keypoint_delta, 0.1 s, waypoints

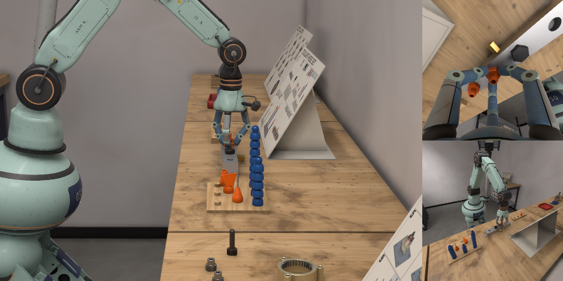R 53 498 1892, -1 100 0, -96 -1 -29, 23, tips 0 -17 145, 17 11 145, -19 11 146. Base. Camera 1410, 0 25 97, 100 0 0

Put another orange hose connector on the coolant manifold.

R498498500487500496512500504t500501500i498499499m502498499 B500500500
